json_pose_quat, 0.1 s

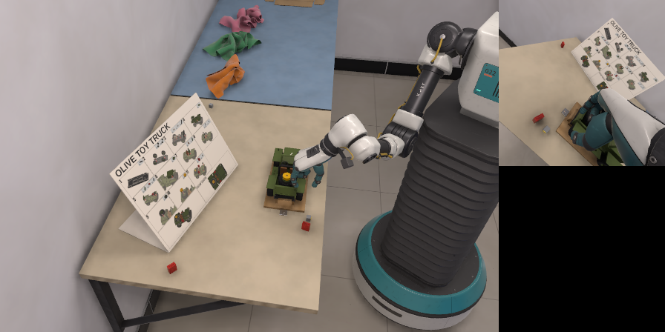R 567 -294 910, 0 0 -100, 67 -74 0, 23, tips 15 20 125, 15 73 125, 6 43 74, -10 40 66, -21 39 60. Base. Camera 1355 191 1877, -53 -48 -70, -66 75 -1
{"arm": {"position": [0.567, -0.294, 0.910], "rotation": [0.001, 0.932, 0.362, -0.002], "gripper": 0.023, "thumb": [0.015, 0.020, 0.125], "index": [0.015, 0.073, 0.125], "middle": [0.006, 0.043, 0.074], "ring": [-0.010, 0.040, 0.066], "little": [-0.021, 0.039, 0.060]}, "base": [0.000, 0.000, 0.000]}

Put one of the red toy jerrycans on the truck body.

{"arm": {"position": [0.584, -0.277, 0.890], "rotation": [0.000, 0.959, 0.282, -0.002], "gripper": 0.024, "middle": [0.006, 0.043, 0.075], "ring": [-0.009, 0.040, 0.066]}}
